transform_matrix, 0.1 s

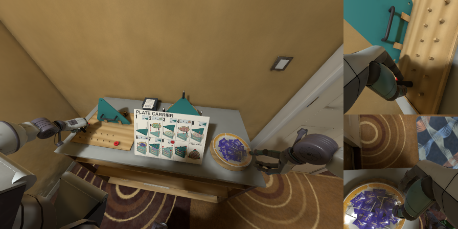R 523 -287 112, 27 65 -71, -26 -66 -70, 48, tips 21 24 153, 30 92 155, 6 93 155. L 343 809 51, 15 50 -85, -95 31 1, 5, tips 22 -40 153, 24 -76 155, 9 -55 92. Base. Head 22 46. Camera 120 30 708, 65 26 -72, 37 -93 0
right matrix: 0.929 -0.258 0.266 0.523 -0.370 -0.661 0.652 -0.287 0.007 -0.704 -0.710 0.112; gripper: 0.048; thumb: 0.021 0.024 0.153; index: 0.030 0.092 0.155; middle: 0.006 0.093 0.155
left matrix: -0.265 -0.952 0.152 0.343 -0.811 0.306 0.498 0.809 -0.521 0.009 -0.854 0.051; gripper: 0.005; thumb: 0.022 -0.040 0.153; index: 0.024 -0.076 0.155; middle: 0.009 -0.055 0.092
base: 0.000 0.000 0.000
head: 0.384 0.798

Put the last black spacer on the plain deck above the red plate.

right matrix: 0.929 -0.258 0.265 0.523 -0.370 -0.661 0.652 -0.287 0.007 -0.704 -0.710 0.112; thumb: 0.022 0.024 0.154
left matrix: -0.266 -0.952 0.152 0.343 -0.811 0.306 0.498 0.809 -0.521 0.009 -0.854 0.051; gripper: 0.002; thumb: 0.022 -0.041 0.153; index: 0.024 -0.072 0.155; middle: 0.009 -0.055 0.093
